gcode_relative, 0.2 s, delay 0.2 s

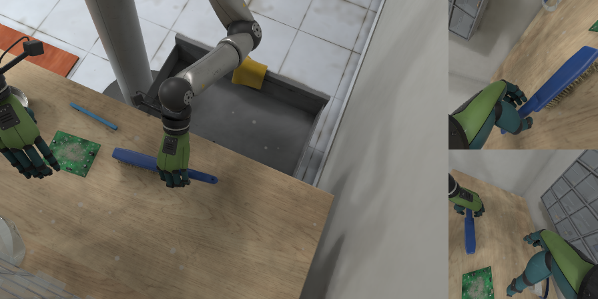R 588 -80 1125, 0 0 -100, 91 41 0, 96, tips 15 -12 123, 21 106 124, 4 106 125, -13 107 122, -28 104 102. L 609 186 947, 12 22 -97, -91 42 -1, 34, tips 15 -22 125, 21 -71 125, 4 -72 125, -12 -71 122, -28 -74 109. Camera 905 225 1872, -34 8 -93, 10 99 5

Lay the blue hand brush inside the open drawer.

T2 G91 G1 X0.0 Y0.0 Z0.0 A0.0 B0.0 C0.0 S21.3
T2 M100 (thumb) 0.1 -2.9 -1.0
T2 M100 (index) 0.0 2.3 0.0
T2 M100 (middle) 0.0 2.3 0.0
T2 M100 (ring) 0.0 3.2 0.0
T2 M100 (little) -0.1 3.1 0.0
